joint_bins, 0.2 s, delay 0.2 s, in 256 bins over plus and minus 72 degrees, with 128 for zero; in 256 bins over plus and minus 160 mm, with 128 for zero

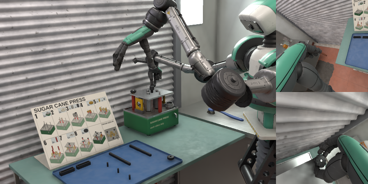R joints 53 44 -4 47 -5 -90 65, 484 -685 231, 0 -1 -100, -11 -99 1, 34, tips 14 22 124, 24 71 125, 6 71 125, -10 40 61, -21 40 56. L joints 89 41 -44 95 62 -109 38, 505 207 526, 0 0 -100, -100 0 0, 96, tips 15 12 123, 21 -106 124, 4 -106 125, -13 -107 122, -28 -104 102. Torso joints 447. Base. Camera 403 1315 739, 8 -96 -26, -100 -8 -4

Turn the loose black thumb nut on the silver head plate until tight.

116 134 138 134 154 142 89 90 128 128 128 128 128 128 128 128 128 128 128 129 128 128 128 128 128 128 128 128 128 128 255 128 128 128 128 128 128 128 128 128 128 128 128 128 128 128 128 128 128 128
